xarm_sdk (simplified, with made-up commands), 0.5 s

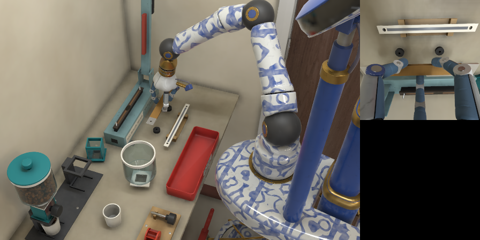R 542 -87 882, 14 4 -99, 34 94 8, 46, tips 0 -35 147, 31 17 147, -19 11 152. Base. Camera -165 931 2022, 37 -60 -71, -85 -52 -1
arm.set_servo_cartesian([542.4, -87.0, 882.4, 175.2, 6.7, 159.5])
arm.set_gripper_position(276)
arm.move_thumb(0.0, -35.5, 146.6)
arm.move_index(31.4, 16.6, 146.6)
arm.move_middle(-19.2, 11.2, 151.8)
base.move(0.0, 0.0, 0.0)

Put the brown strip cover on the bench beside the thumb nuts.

arm.set_servo_cartesian([542.4, -87.1, 862.0, 175.3, 6.6, 159.5])
arm.set_gripper_position(187)
arm.move_thumb(0.0, -34.8, 146.5)
arm.move_index(30.5, 17.5, 146.4)
arm.move_middle(-14.3, 8.6, 150.2)
base.move(-0.1, 0.1, 0.0)
